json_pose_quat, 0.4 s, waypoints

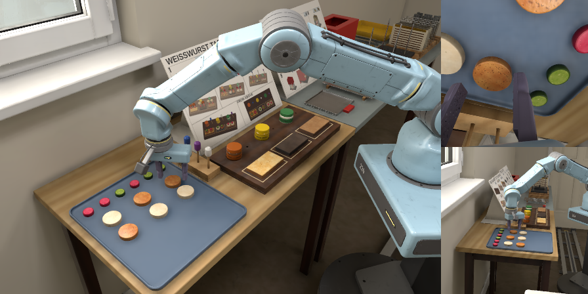R 713 -49 38, 0 0 -100, 99 -15 0, 54. Camera 586 703 647, -3 -82 -57, -100 3 0
{"arm": {"position": [0.713, -0.049, 0.038], "rotation": [0.001, 0.757, 0.653, -0.001], "gripper": 0.054}}

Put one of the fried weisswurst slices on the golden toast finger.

{"arm": {"position": [0.710, -0.051, 0.020]}}
